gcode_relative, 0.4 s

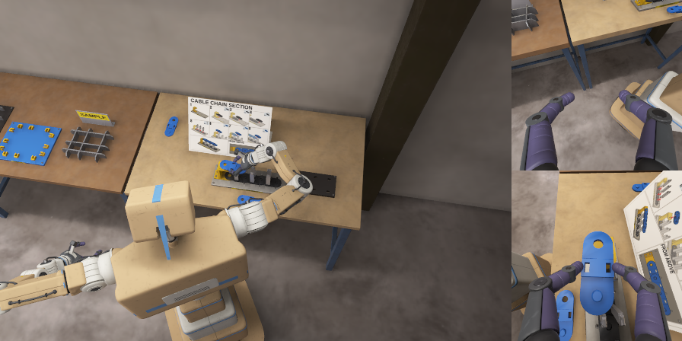R 451 -337 164, 40 51 -76, 79 -61 1, 43, tips 0 -28 145, 0 31 146. L 280 362 190, 48 -49 -72, -72 -70 0, 68, tips 0 43 146, 0 -42 147. Base. Camera -540 -95 1895, 47 -17 -87, -36 -93 -1

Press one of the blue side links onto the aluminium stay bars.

T1 G91 G1 X11.2 Y-18.0 Z-21.9 A-0.3 B0.1 C5.7 S27.9
T2 G91 G1 X0.0 Y0.0 Z0.0 A0.0 B0.0 C0.0 S68.9
